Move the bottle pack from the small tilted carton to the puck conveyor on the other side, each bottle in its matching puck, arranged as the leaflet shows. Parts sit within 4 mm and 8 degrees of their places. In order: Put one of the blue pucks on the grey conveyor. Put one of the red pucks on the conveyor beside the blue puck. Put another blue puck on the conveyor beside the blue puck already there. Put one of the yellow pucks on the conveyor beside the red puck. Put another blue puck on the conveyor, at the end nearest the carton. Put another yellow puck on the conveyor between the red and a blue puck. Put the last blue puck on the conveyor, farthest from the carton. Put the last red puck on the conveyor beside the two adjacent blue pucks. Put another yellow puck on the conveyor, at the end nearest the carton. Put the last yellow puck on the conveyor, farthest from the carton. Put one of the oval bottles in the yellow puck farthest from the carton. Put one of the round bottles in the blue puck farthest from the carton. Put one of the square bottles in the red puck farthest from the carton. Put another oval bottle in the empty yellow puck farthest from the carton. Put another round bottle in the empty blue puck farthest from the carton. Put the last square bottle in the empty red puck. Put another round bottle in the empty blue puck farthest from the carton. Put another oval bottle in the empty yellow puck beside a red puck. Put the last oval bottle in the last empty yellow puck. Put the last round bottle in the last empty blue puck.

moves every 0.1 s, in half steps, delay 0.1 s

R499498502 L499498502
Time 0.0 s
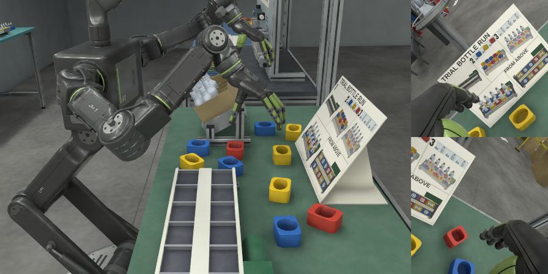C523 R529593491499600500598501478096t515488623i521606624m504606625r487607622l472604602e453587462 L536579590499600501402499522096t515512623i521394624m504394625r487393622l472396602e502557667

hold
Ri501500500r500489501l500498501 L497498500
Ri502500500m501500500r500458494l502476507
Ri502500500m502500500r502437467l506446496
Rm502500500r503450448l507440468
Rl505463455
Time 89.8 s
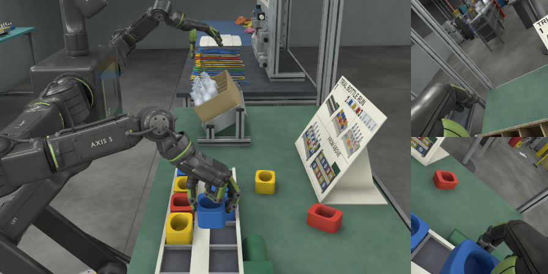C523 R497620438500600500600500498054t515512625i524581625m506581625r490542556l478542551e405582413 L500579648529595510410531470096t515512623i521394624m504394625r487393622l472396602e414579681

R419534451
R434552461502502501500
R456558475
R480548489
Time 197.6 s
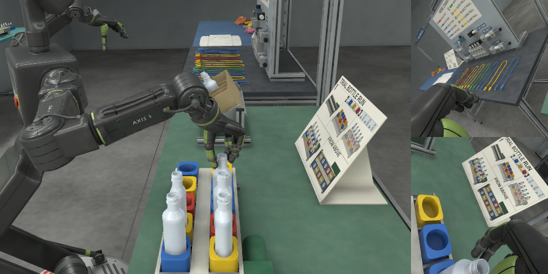C523 R507609472501600501573499568032t514523624i524570626m506570625r490542560l478540554e421582440 L404579697520595523436531429096t515512623i521394624m504394625r487393622l472396602e314579683

R500488503r500498504
R500472503l501499504
R500460510l500500502
R497458520r500500502
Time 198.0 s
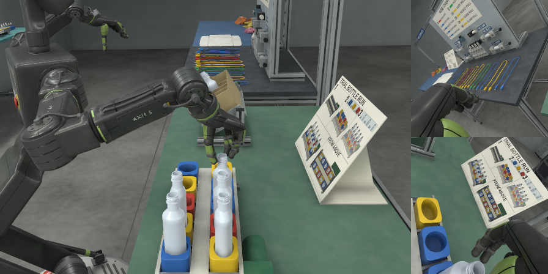C523 R506605473501600501573499568033t515523624i524571626m506570625r490540564l479539559e421581440 L404579697520595523436531429096t515512623i521394624m504394625r487393622l472396602e314579683

R488470547501498496500
R481490579501496493500r500501501
R474502600500496490500
R471508607500494490500e499504502
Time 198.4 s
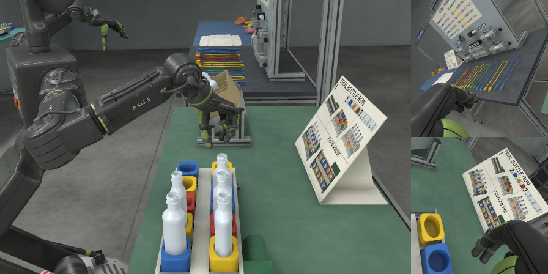C523 R504601485505600501572496569033t515523624i524571626m506570625r490540566l479539559e422581440 L404579697520595523436531429096t515512623i521394624m504394625r487393622l472396602e314579683

R472512606502494491500e509502502
R473512604503494490500e512500504
R478508582502496491500
R486504556
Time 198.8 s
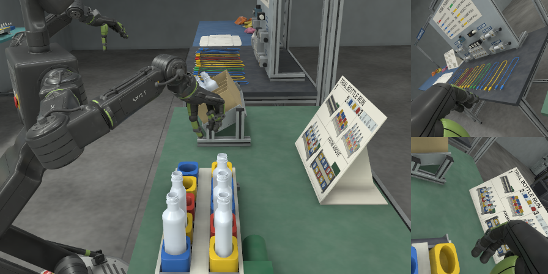C523 R498603507512599502569490572033t515523624i524571626m506570625r490540566l479539559e424581440 L404579697520595523436531429096t515512623i521394624m504394625r487393622l472396602e314579683

R493502528
R497500510
hold
hold
hold
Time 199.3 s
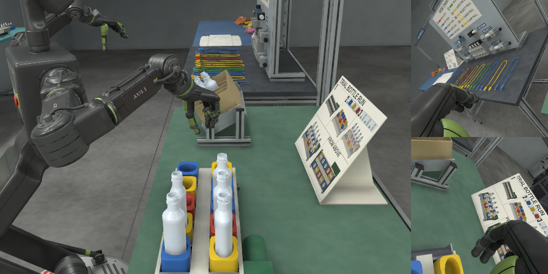C523 R496604513513599502569489572033t515523624i524571626m506570625r490540566l479539559e426580441 L404579697520595523436531429096t515512623i521394624m504394625r487393622l472396602e313579683

hold
R503500500
R504500498
hold
hold
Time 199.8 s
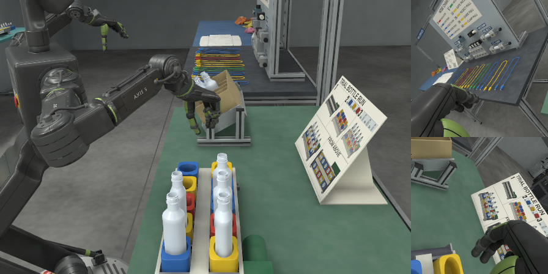C523 R497604512513599502569489572033t515523624i524571626m506570625r490540566l479539559e426580441 L404579697520595523436531429096t515512623i521394624m504394625r487393622l472396602e313579683

hold
B502505496
B506515488
B512528477
B518539468
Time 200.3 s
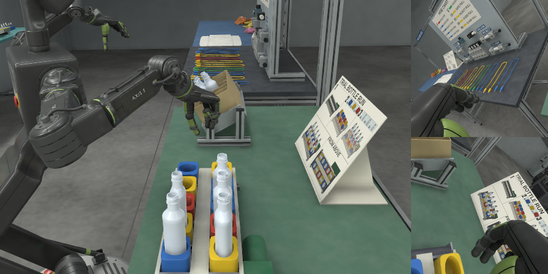C523 R496604512513599503570489571033t515523624i524571626m506570625r490540566l479539559e424580443 L406578697521595523435531430096t515512623i521394624m504394625r487393622l472396602e315579686

B522548461
B525554456
B526554454
B524551457
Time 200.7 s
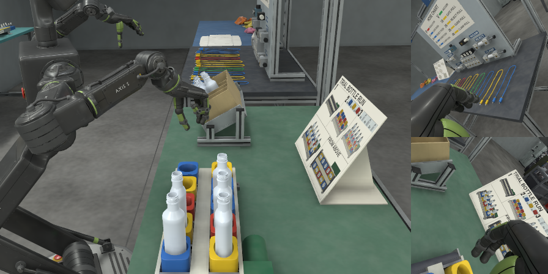C523 R488604522513599500577489563033t515523624i524571626m506570625r490540566l479539559e410580460 L420579717523595520428531438096t515512623i521394624m504394625r487393622l472396602e328579714

B521546462
B517538469
B512526478
B506513489
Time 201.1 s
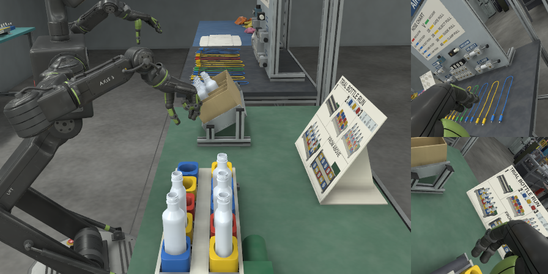C523 R482604531513599499584489553033t515523624i524571626m506570625r490540566l479539559e396580478 L437579732525595517421530447096t515512623i521394624m504394625r487393622l472396602e346578740

hold
hold
hold
hold
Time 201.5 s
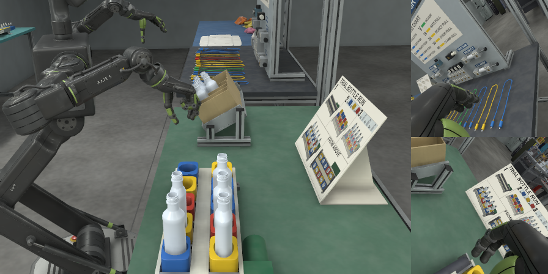C523 R482604531513599499585489551033t515523624i524571626m506570625r490540566l479539559e394580481 L441579733526595517420531449096t515512623i521394624m504394625r487393622l472396602e350578744

hold
hold
hold
hold
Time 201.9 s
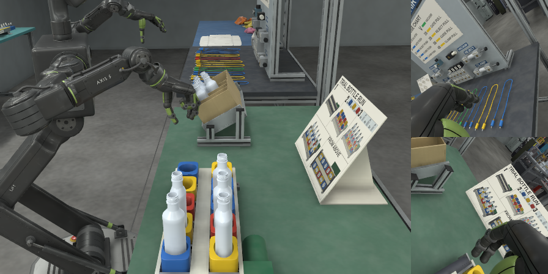C523 R481604532513599499585489552033t515523624i524571626m506570625r490540566l479539559e394580481 L440579734526595517420531448096t515512623i521394624m504394625r487393622l472396602e349579744

R500492513
R501484534
R501486562
R500492590
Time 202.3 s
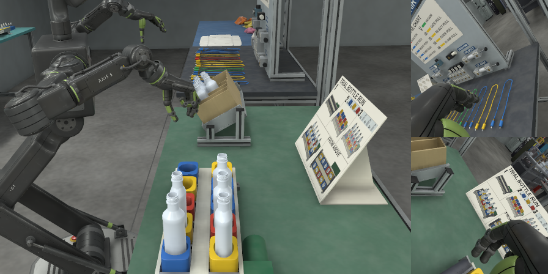C523 R481602535513599499585489551033t515523624i524571626m506570625r490540566l479539559e397580481 L440579733526595517420531448096t515512623i521394624m504394625r487393622l472396602e349579744

R501498605
R503500609
R501502611
R501502611
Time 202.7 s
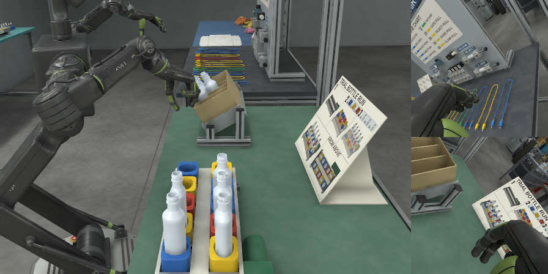C523 R482601556513599498585490551033t515523624i524571626m506570625r490540566l479539559e415578484 L440579734526595517420531448096t515512623i521394624m504394625r487393622l472396602e349579744

R500502610e616486554
R498502611501498498500e613482567
R500502610501496493500
R497502610499494489500
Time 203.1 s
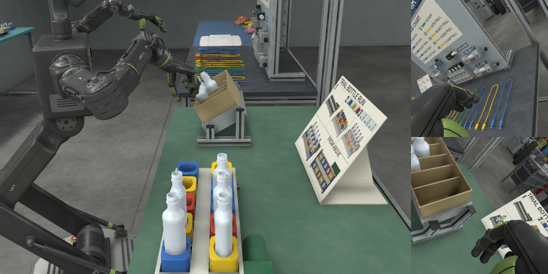C523 R482602581513599498585489552033t515523624i524571626m506570625r490540566l479539559e440575495 L441579734526595517420531448096t515512623i521394624m504394625r487393622l472396602e349578744

R497502610497492485500
R497502610495492483500
R497502610497490482500e571486613
R495502609497490482500e558484617
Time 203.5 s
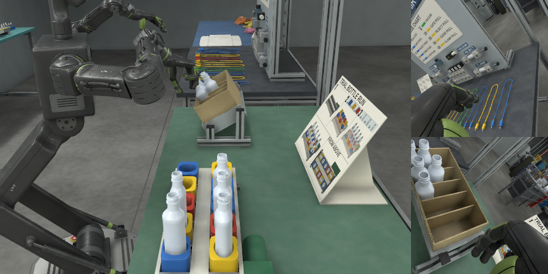C523 R482603605523597497581482556033t515523624i524571626m506570625r490540566l479539559e461573517 L441579734525595517420531448096t515512623i521394624m504394625r487393622l472396602e349578744

R495502606498490480500e546488613
R495502609498490480500e535492620
R497502607497490482500e525494617
R497504607498490483500e514494611
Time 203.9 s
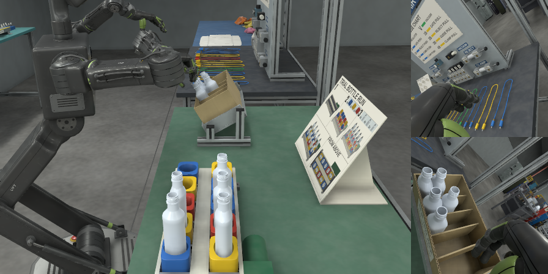C523 R482603629537593496573473563033t515523624i524571626m506570625r490540566l479539559e472570543 L441579734526595517420531448096t515512623i521394624m504394625r487393622l472396602e349579744

R499506601497492485500
R502510591498492486500
R507516562
R510522529501498496500
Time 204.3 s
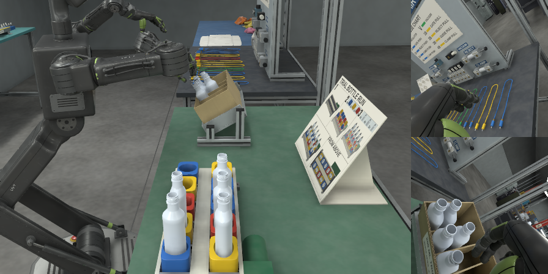C523 R483605652548588496566468568033t515523624i524571626m506570625r490540566l479539559e474570566 L441579734526595517420531448096t515512623i521394624m504394625r487393622l472396602e349578744

R509514507
hold
hold
hold
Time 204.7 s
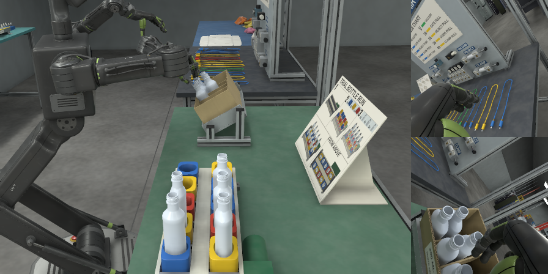C523 R485608657549587496565466569033t515523624i524571626m506570625r490540566l479539559e474572570 L441579734526595517420531448096t515512623i521394624m504394625r487393622l472396602e349578744

hold
hold
R497498495
hold
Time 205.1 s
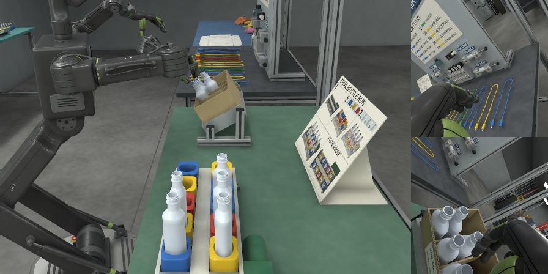C523 R485608657549587497564466569033t515523624i524571626m506570625r490540566l479539559e474572569 L441579734526595517420531448096t515512623i521394624m504394625r487393622l472396602e349578744

R498496496
hold
hold
hold
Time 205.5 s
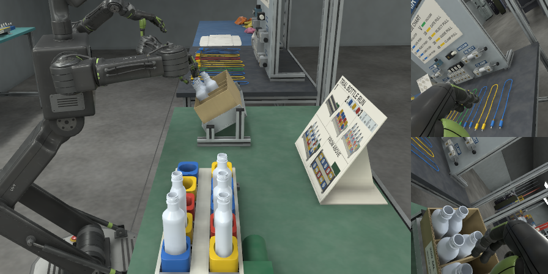C523 R484608656549587497565466569033t515523624i524571626m506570625r490540566l479539559e474572569 L441579734526595517420531448096t515512623i521394624m504394625r487393622l472396602e349578744

R503506500
R509514502501500498500
R514526501
R520534498e502518494
R518532497e501510496
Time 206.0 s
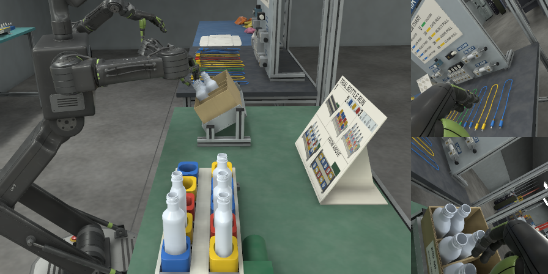C523 R486611657550587497564466568033t515523624i524571626m506570625r490540566l479539559e474574569 L441579734526595517420531448096t515512623i521394624m504394625r487393622l472396602e349578744

R512520497e500506500
R504508498e501508498
hold
hold
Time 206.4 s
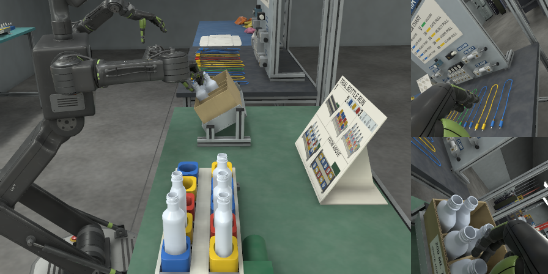C523 R490617657550587497564466568033t515523624i524571626m506570625r490540566l479539559e474576568 L441579734526595517420531448096t515512623i521394624m504394625r487393622l472396602e349578744

hold
Rt500504500i500494500m500495500
hold
Rt500504500i500494500m500495500
Rt500503500i500494500m500495500
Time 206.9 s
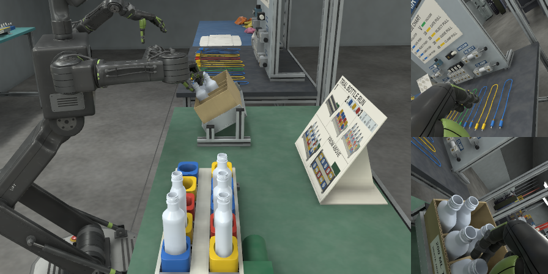C523 R489617657550587497564466568026t515526624i524566626m506567625r490540566l479539559e474576568 L441579734526595517420531448096t515512623i521394624m504394625r487393622l472396602e349578744

Rt500503500i500494500m500495500
Rt500503500i500494499m500495500
Rt499500500i500498499m500499500
Rt500509498i499495498m500497498r500500499l500500499
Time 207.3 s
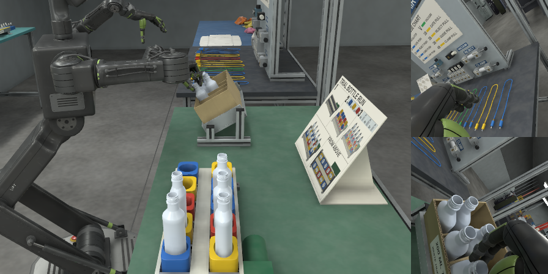C523 R490617657550587497564465568018t515528624i524561626m506562626r490540566l479539559e474576568 L441579734526595517420531448096t515512623i521394624m504394625r487393622l472396602e349578744

Rt501517495i498492497m500493496r500500497l501500497
Rt503523492i498489496m500490495
R497496498t503521493r500500497l501501497
R491484498t502521493i498488496m499490496r500500497
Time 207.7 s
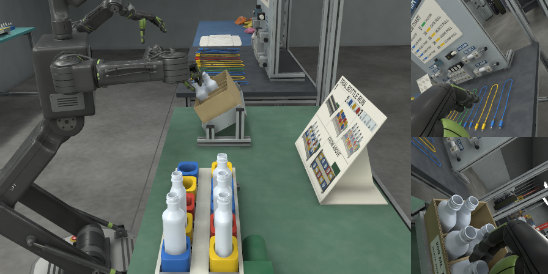C523 R490617657550587497564466568016t515530624i524560625m506561625r490540563l479539557e474576568 L441579734526595517420531448096t515512623i521394624m504394625r487393622l472396602e349578744

R481466498l500500498
R467442499r500500497l500500498
R454420500e492450519
R449410500t503521493r500501497l500501498e489442524
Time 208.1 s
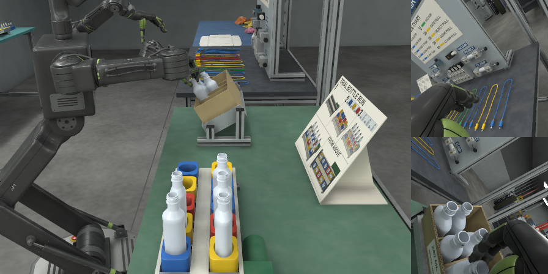C523 R486610657550587497564465568015t515530624i524559625m506561625r490540560l479540554e474573569 L441579734525595517420530448096t515512623i521394624m504394625r487393622l472396602e349578744

R448410497e487444523
R459422478
R475440452499500502500r499501499l500501498
R489458420499500504500
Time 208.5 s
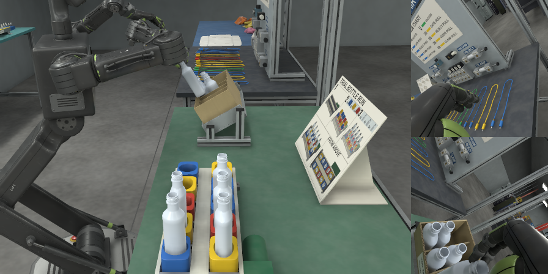C523 R475592656550587497564465568015t515530624i524559625m506561625r490541557l479541552e472561572 L441579734526595517420531448096t515512623i521394624m504394625r487393622l472396602e349578744

R500472398499500507500
R506480390501500508500r500501499
R507484388501500508500e488506383
R506486390498500509500
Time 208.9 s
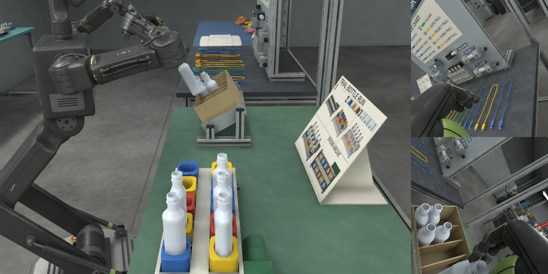C523 R474585636546589498565468569015t515530624i524559625m506561625r490542556l478542551e472561553 L441579734526595517420531448096t515512623i521394624m504394625r487393622l472396602e349578744

R506486390498500509500
R507488388500500510500
R507490388500500510500
R507492388500500510500
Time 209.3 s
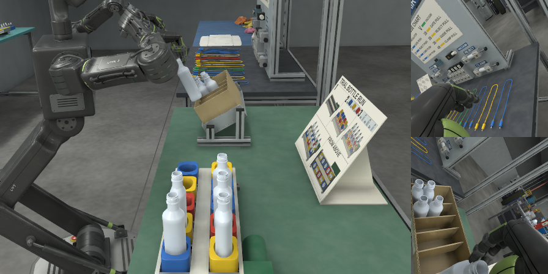C523 R475582612540592498567472569015t515530624i524559625m506561625r490542556l478542551e465564526 L441579734526595517420531448096t515512623i521394624m504394625r487393622l472396602e349579744

R507492388500500510500
R507494388500500510500e403522397
R509494389500502510500
R507496388500502513500
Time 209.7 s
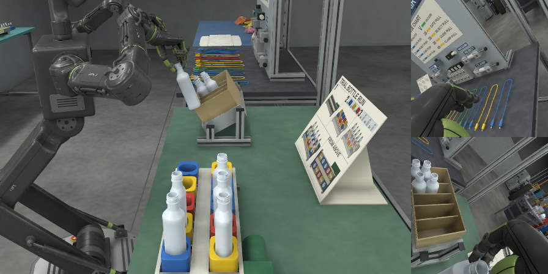C523 R476581588533594498568477569015t515530624i524559625m506561625r490542556l478542551e447570501 L441579734526595517420531448096t515512623i521394624m504394625r487393622l472396602e349579744

R507498388500500513500
R509500389500500510500
R510500388500500510500
R509502389498500512500
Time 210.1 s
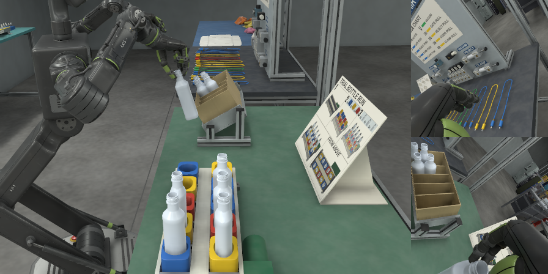C523 R477581564526597499570482569015t515530624i524559625m506561625r490542556l478542551e424575487 L440579734526595517420531448096t515512623i521394624m504394625r487393622l472396602e349579744

R510504391498500512500
R510506391498500512500
R509506389500500510500
R509508389500500510500e464506494
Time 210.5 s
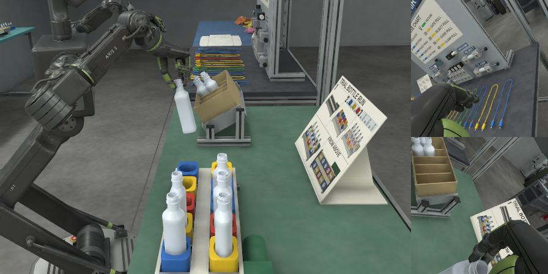C523 R479582539518598499572488569015t515530624i524559625m506561625r490542556l478542551e406577482 L440579734526595517420531448096t515512623i521394624m504394625r487393622l472396602e349579744

R510510391500500510500e478508498
R509510392500500510500
R509512392500500510500
R509514392498500509500
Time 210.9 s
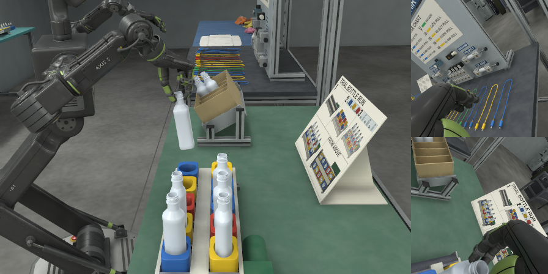C523 R480584515510599500572493569015t515530624i524559625m506561625r490542556l478542551e400578481 L440579734526595517420531448096t515512623i521394624m504394625r487393622l472396602e349579744

R509516392498500509500
R509516392498500509500
R509518395498500509500
R509524402498500506500
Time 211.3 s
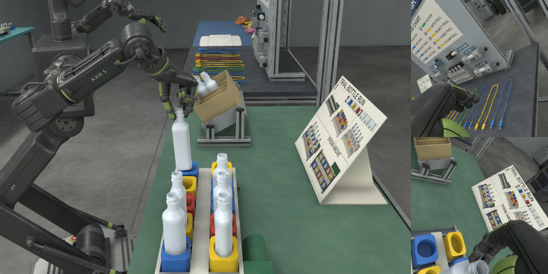C523 R481588491504600500572497569015t515530624i524559625m506561625r490542556l478542551e401577481 L440579734526595517420531448096t515512623i521394624m504394625r487393622l472396602e349579744

R507528414498500506500
R505530443
R504528473498500503500
R502516491
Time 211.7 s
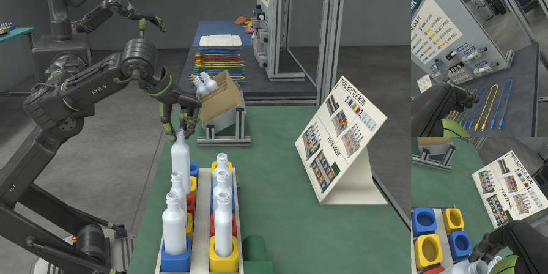C523 R482594473500600501572499569015t515530624i524559625m506561625r490542556l478542551e407577482 L440579733526595517420531448096t515512623i521394624m504394625r487393622l472396602e349579744

R502504501
hold
hold
hold
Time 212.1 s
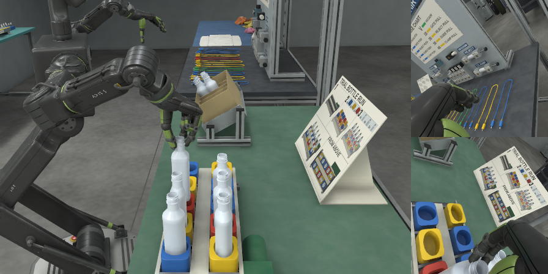C523 R482596471499600500572501569015t515530624i524559625m506561625r490542556l478542551e407577482 L440579733526595517420531448096t515512623i521394624m504394625r487393622l472396602e349579744

hold
R502498504t504522492r500501500
R503498505
R503498505
hold
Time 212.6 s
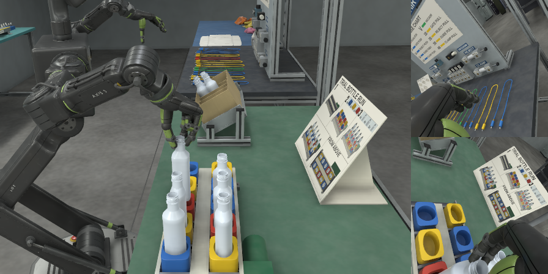C523 R482596472499600500572501569015t516530624i524559625m506561625r490543556l478542551e407577482 L440579733526595517420531448096t515512623i521394624m504394625r487393622l472396602e349579744

hold
R500500503500498500500
R497510508501494498500
R494520511504488498500
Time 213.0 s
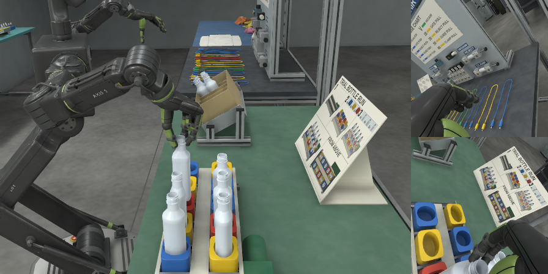C523 R482596472499600500572501570015t516531624i524560625m506561625r490543556l478542551e407577482 L440579733526595517420531448096t515512623i521394624m504394625r487393622l472396602e349579744

R494526508
R499528504
R500532503
R502534501t502521493
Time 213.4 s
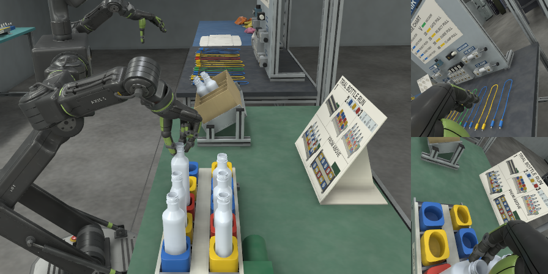C523 R481602473500600501568499573015t516531624i524560625m506561625r490543556l478542551e404577482 L440579733526595517420531448096t515512623i521394624m504394625r487393622l472396602e349579744

R500528500
R500520503
R500510503
hold
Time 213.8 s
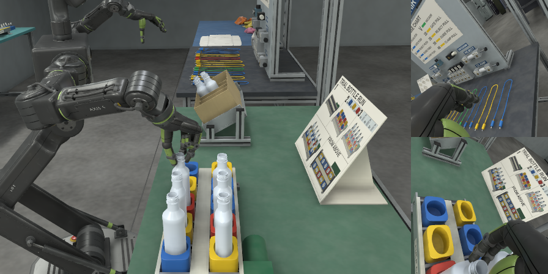C523 R481608473500600501568499573015t516530624i524560625m506561625r490543556l478542551e402577481 L440579733526595517420531448096t515512623i521394624m504394625r487393622l472396602e349579744

hold
Rt501511497i499494498m500495498
Rt501500500i500499500m500499500
Rt500498500i500502500m500502500
Rt500496500i500504500m500504500
Rt500493500i500511500m500509500r500499502l500499501
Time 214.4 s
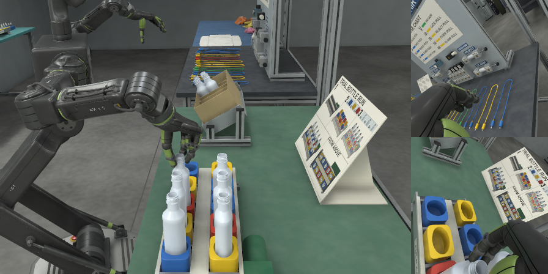C523 R481609474500600501568499573019t516528624i524561626m506562625r490543556l478542551e402577481 L440579734526595517420531448096t515512623i521394624m504394625r487393622l472396602e349579744

Rt499494500m500508500r500500504l501497503
Rt499498500i499506500r500499504l501498505
Rm501501500
R502490501r500497504l500500502
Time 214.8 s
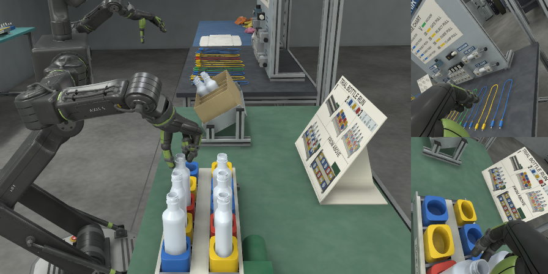C523 R481609473500600501568499573033t515522624i524571626m506571625r490542560l479539555e402577481 L440579733526595517420531448096t515512623i521394624m504394625r487393622l472396602e349579744

R502476501i500499500r500498505l500500503
R501462511
R502454530500500497500l500500503e501504498
R504460557r500500501e491508498
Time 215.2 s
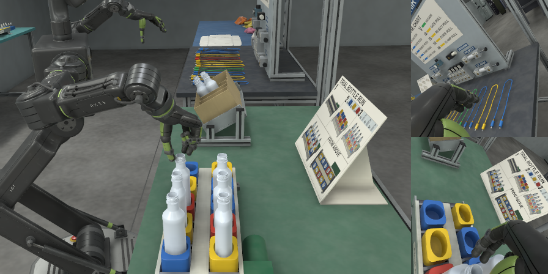C523 R481603475500600501568499573032t515523624i524570626m507570625r490540565l478539558e403577482 L440579733526595517420531448096t515512623i521394624m504394625r487393622l472396602e349579744

R504476585499500494500
R503490605499500494500
R503498612499500494500
R506498612501502493500
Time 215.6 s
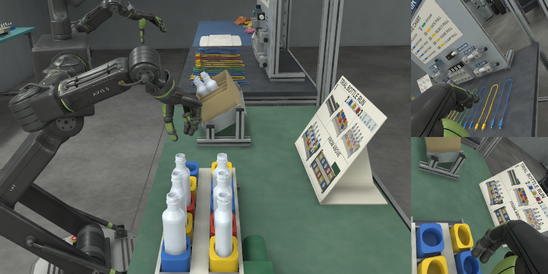C523 R482599494504600500568497573032t515523624i524570626m507570625r490540566l478539559e399578481 L440579733526595517420531448096t515512623i521394624m504394625r487393622l472396602e349578744

R506498612502502491500
R506500612502500491500
R505500609502500491500
R505498609502502491500
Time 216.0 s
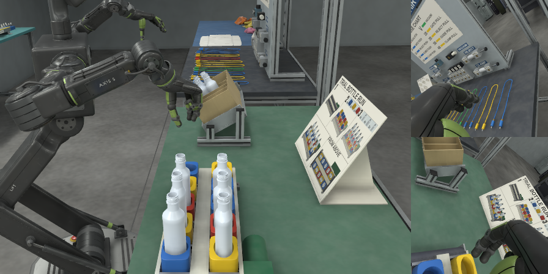C523 R484599518510599500568493573032t515523624i524570626m507570625r490540566l478539559e397577481 L440579734526595517420531448096t515512623i521394624m504394625r487393622l472396602e349578744

R504498611502502491500
R504498611500500490500
R505498609500500490500
R505500609500502490500
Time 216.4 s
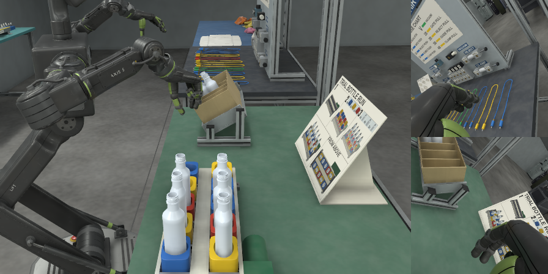C523 R485599541517599500569489572032t515523624i524570626m507570625r490540566l478539559e403577482 L440579734526595517420531448096t515512623i521394624m504394625r487393622l472396602e349578744

R505500609500502490500
R504498608502500491500
R504498608502500491500
R505498609500502490500e602502545
